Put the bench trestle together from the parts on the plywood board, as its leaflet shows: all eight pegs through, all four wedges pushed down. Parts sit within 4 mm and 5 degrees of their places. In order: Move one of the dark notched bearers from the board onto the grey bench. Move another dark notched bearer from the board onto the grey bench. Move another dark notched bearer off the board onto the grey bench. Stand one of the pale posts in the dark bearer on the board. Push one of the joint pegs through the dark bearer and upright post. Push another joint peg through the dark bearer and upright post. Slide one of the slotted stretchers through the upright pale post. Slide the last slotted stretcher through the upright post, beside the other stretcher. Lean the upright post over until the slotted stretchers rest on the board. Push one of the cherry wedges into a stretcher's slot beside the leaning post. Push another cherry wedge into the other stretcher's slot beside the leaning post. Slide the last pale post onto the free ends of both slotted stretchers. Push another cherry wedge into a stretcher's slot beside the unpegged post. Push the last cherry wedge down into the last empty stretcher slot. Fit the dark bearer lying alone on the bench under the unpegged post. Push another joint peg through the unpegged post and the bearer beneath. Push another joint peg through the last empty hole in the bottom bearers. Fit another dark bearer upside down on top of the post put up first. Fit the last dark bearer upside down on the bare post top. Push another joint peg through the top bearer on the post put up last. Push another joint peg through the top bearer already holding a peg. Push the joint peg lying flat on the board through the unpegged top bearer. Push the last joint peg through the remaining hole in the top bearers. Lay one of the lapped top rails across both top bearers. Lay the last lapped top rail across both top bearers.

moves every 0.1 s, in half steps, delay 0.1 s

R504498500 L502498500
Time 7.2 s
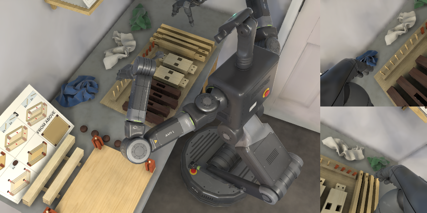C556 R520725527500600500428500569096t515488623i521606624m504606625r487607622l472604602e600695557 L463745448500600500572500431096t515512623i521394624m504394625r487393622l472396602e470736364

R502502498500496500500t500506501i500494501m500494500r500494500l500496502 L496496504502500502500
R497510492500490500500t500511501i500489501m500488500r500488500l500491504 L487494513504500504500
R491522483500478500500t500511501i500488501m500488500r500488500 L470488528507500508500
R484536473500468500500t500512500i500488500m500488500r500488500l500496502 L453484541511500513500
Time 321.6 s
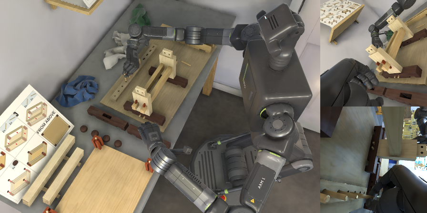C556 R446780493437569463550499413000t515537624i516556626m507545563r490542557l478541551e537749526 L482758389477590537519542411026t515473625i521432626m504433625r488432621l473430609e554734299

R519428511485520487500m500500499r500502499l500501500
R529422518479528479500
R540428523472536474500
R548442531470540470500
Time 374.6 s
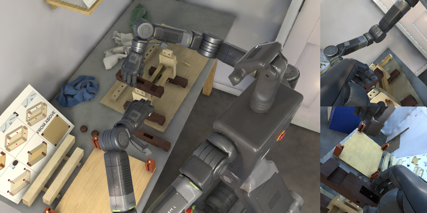C556 R469736443499600500454499411030t515524624i521569625m504570625r487570622l472566610e547718475 L479723389510589544452543423042t515482625i521424626m504425626r488424621l472422609e475726285

hold
R504498500
hold
hold
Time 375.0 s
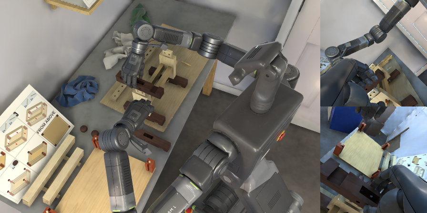C556 R468737443499600500454499411030t515524624i521569625m504570625r487570622l472566610e547719475 L479723389510589544452543423042t515482625i521424626m504425626r488424621l472422609e475726285

hold
hold
R504496500 L504498502500502502500
hold
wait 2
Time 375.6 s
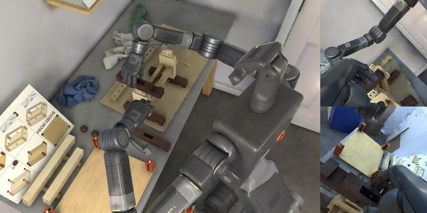C556 R469737443499600500454499411030t515524624i521569625m504570625r487570622l472566610e548719475 L480723389509589544451542424042t515482625i521424626m504425626r488424621l472422609e475725285

R504498500t501524493m499493498r501496499
R504502500
R506506500
R506508502
R504508502500500502500
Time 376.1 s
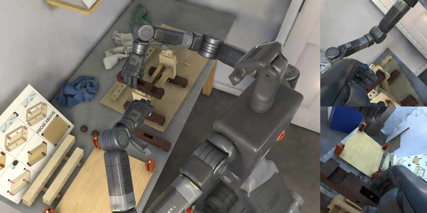C556 R469739443499600499454499411030t515524624i521569625m503569625r488569621l472566610e548720476 L480723389509589544451542424042t515482625i521424626m504425626r488424621l472422609e475725285

R502506500
R502506500
R504506500
R504506500
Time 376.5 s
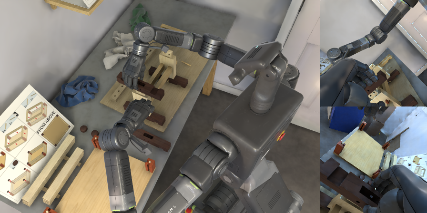C556 R469741443498600500454499411030t515524624i521569625m503569625r488569621l472566610e548721476 L480723389509589544451542424042t515482625i521424626m504425626r488424621l472422609e475725285

R504508500
R502510502500498500500
R502510502
R502508500
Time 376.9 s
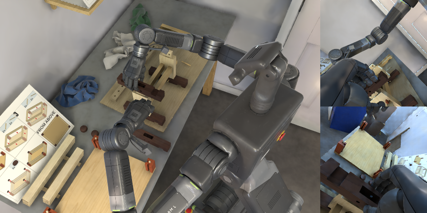C556 R469743443498600499455499411030t515524624i521569625m503570625r488569621l472566610e549723476 L480723389509589544451542424042t515482625i521424626m504425626r488424621l472422609e475725285

R504508500
R504508500
R504510500
R504510500
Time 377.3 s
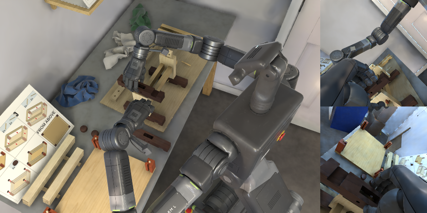C556 R469745443498600500455499411030t515524624i521569625m503569625r488569621l472566610e549724476 L480723389509589544451542424042t515482625i521424626m504425626r488424621l472422609e475725285

R504508502
R502508502
R502508500
R504510500
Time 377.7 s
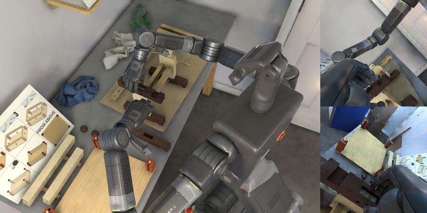C556 R469747443498600499455499411030t515524624i521569625m503570625r488569621l472566610e549725476 L480723389509589544451542424042t515482625i521424626m504425626r488424621l472422609e475725285

R504506500
R504504502
hold
hold
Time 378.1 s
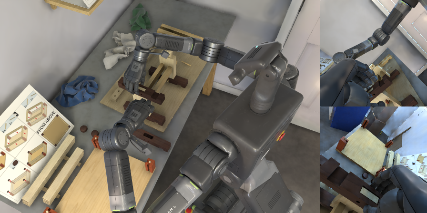C556 R469749443498600500455499411030t515524624i521569625m503570625r488569621l472566610e550726476 L480723389509589544451542424042t515482625i521424626m504425626r488424621l472422609e475725285

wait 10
R502500500t500512498i500493499m501496499r500498499
Rt500499500i500499500m500499500r500499500
Ri500501500m500501500r500501500l500501500
Rt500499500i500502500m500502500r500502500l500502500
Rt500499500i500502500m500503500r500503500l500503500
Rt500498500i500503500m500503500r500503500l500504500
Rt500494500i500506500m500506500r500506500l500511500
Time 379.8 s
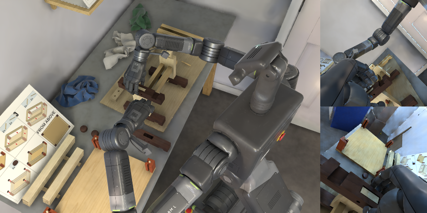C556 R469749443499600500455499411036t515521624i521572626m503572626r488572621l472568609e550727476 L480723389509589544451542424042t515482625i521424626m504425626r488424621l472422609e475725285

Rt500495500i500505500l500511500
Rm501503500
hold
hold
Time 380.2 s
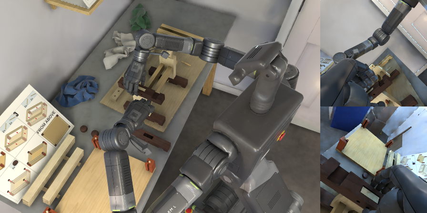C556 R469749443499600500455499411046t515516624i521578626m504578626r488577621l472580610e550727476 L480723389509589544451542424042t515482625i521424626m504425626r488424621l472422609e475725285

hold
R504496500
R504494500
R502486502
R502474502
R502462500
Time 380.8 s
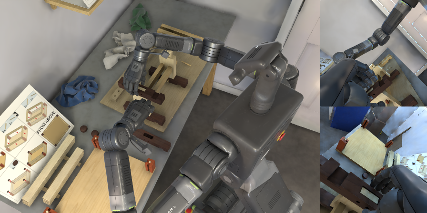C556 R469747443498600500455499411046t515516624i521578626m504578626r488577621l472580610e549725476 L480723389509589544451542424042t515482625i521424626m504425626r488424621l472422609e475725285

R504454500
R504454500
R504464500
R502476500
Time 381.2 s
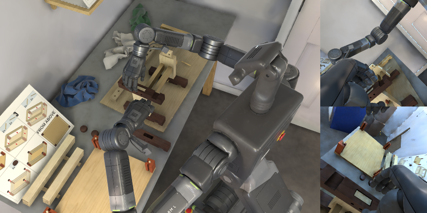C556 R469739443498600500455499411046t515516624i521578626m504578626r488577621l472580610e548721476 L480723389509589544451542424042t515482625i521424626m504425626r488424621l472422609e475725285

hold
hold
hold
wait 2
Le498514504
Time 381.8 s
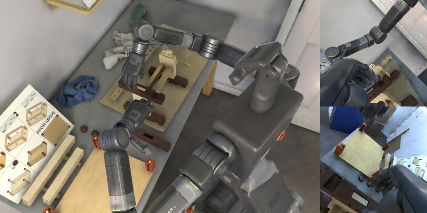C556 R469738443499600500455499411046t515516624i521578626m504578626r488577621l472580610e548720475 L480723389509589544451542424042t515482625i521424626m504425626r488424621l472422609e475725285

Re500494502 Le495524510
Le493528517
hold
Le497514510
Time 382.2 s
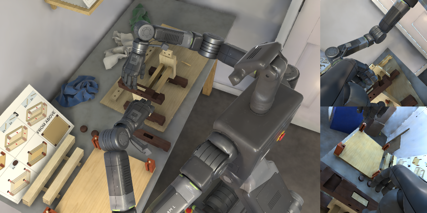C556 R469738443498600500455499411046t515516624i521578626m504578626r488577621l472580610e548719476 L480723389509589544451542424042t515482625i521424626m504425626r488424621l472422609e474729287

hold
R504498500
hold
hold
L502510506496500500500t500501500m500499500r500499500l500499500
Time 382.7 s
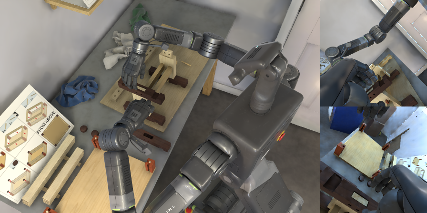C556 R469738443498600500455499411046t515516624i521578626m504578626r488577621l472580610e548719476 L480723389509589544451542424042t515482625i521424626m504425626r488424621l472422609e474730288

L501528512492500503500
L499556520488498503500
L500574526484498503500
L500580528482500503500
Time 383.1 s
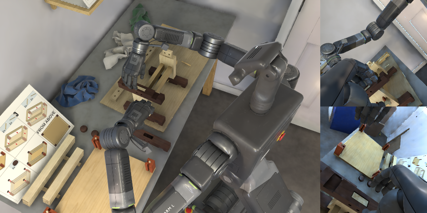C556 R469738443498600500455499411046t515516624i521578626m504578626r488577621l472580610e548719476 L479731392508592539451538421044t515483625i521424626m504424626r488423621l472421609e473726287

L500572524484500505500e496366494
L499568522486498505500e495344514
L500572526484498505500
L498584532482498503500
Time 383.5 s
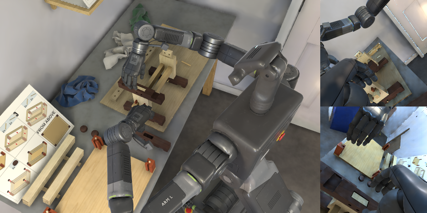C556 R469738443499600500455499411046t515516624i521578626m504578626r488577621l472580610e548719476 L478746396506596528451527417044t515483625i521424626m504424626r488423621l472421609e471698290

L496596536480498505500
L495608538478498505500
L497616540478498505500
L499612538478498505500
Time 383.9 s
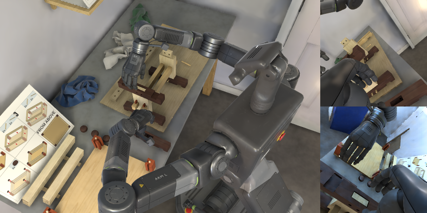C556 R469738443499600500455499411046t515516624i521578626m504578626r488577621l472580610e548719476 L477766402503599513451513414044t515483625i521424626m504424626r488423621l472421609e462686311

L500600536480498505500e463494627
L502572528486498505500e477498598
L501548518490498503500e487504567
L503524508
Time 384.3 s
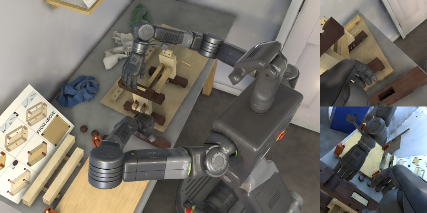C556 R469738443499600500455499411046t515516624i521578626m504578626r488577621l472580610e548719476 L476784408500600501452501412044t515483625i521424626m504424626r488423621l472421609e456685331

hold
hold
hold
hold
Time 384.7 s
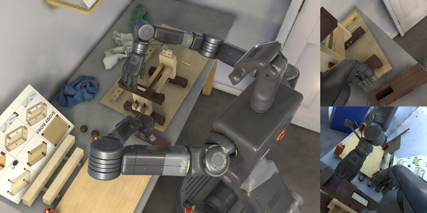C556 R469738443498600500455499411046t515516624i521578626m504578626r488577621l472580610e548719476 L476786408500600500452500412044t515483625i521424626m504424626r488423621l472421609e456685332

L502502502
L502510502
L504520502
L504526502
L504530502
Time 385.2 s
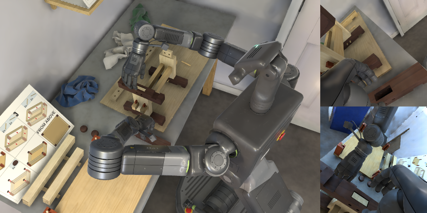C556 R469738443499600500455499411046t515516624i521578626m504578626r488577621l472580610e548719476 L476789408500600500452500412044t515483625i521424626m504424626r488423621l472421609e455688334

L504532500
L504528500502502500500
L502522500
L502514500
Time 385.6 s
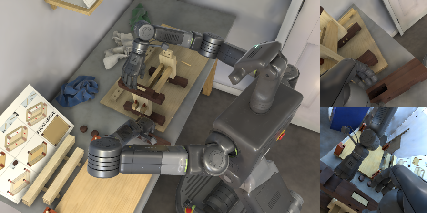C556 R469738443499600500455499411046t515516624i521578626m504578626r488577621l472580610e548719476 L477796409500600500451500413044t515483625i521424626m504424626r488423621l472421609e453693335

L502508500
hold
hold
L502498500
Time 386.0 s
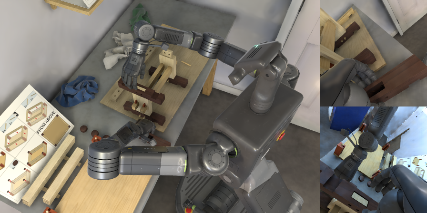C556 R469738443499600500455499411046t515516624i521578626m504578626r488577621l472580610e548719476 L476797409500600500451500413044t515483625i521424626m504424626r488423621l472421609e453694335

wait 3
Lt500496500i500505500m500503500r500503500l500502500
Lt500494500i500508500m500506500r500505500l500504500
Lt500494500i500508500
Lt500494499i500503499m500506499r500505500l500504500
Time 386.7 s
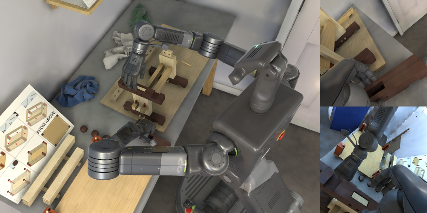C556 R469738443499600500455499411046t515516624i521578626m504578626r488577621l472580610e548719476 L476797408500600500451500413035t515479625i521429626m504428626r488427621l472424609e453694335

Lt500499500m500506500r500505500l500504500
Lt500495499i499507499m500501500r500507500l500507500
Lt501485497i499511498m500502499r500503500l500509500
Lt502476494i499514497m500504498
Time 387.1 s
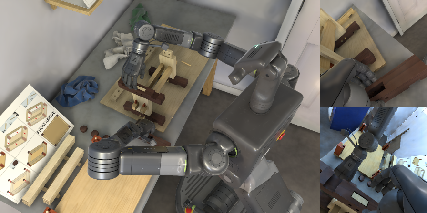C556 R469738443499600500455499411046t515516624i521578626m504578626r488577621l472580610e548719476 L476797409500600500451500413033t515479625i521432626m504431626r487432622l472431610e453694335

Lt502474492i500514496m500505498r500503499
Lt502474492i500515496m500506498l500502500
hold
Lt501475493
hold
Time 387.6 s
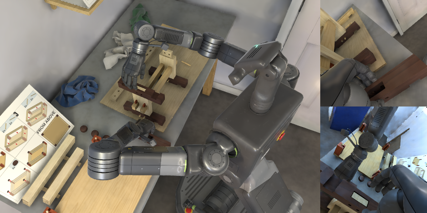C556 R469738443499600500455499411046t515516624i521578626m504578626r488577621l472580610e548719476 L476797408500600500451501413031t516477625i522432626m504431625r487432622l472437610e453694335

hold
L504490500
L504480500
L502464502
L502452500
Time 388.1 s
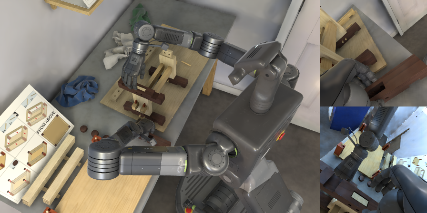C556 R469738443499600500455499411046t515516624i521578626m504578626r488577621l472580610e548719476 L477795408500600500451500413031t516477625i522432626m504431625r487432622l472437610e454692334

L502444500e515456489
L504444500e515458489
L504456502e511470491
L504468502e507484491
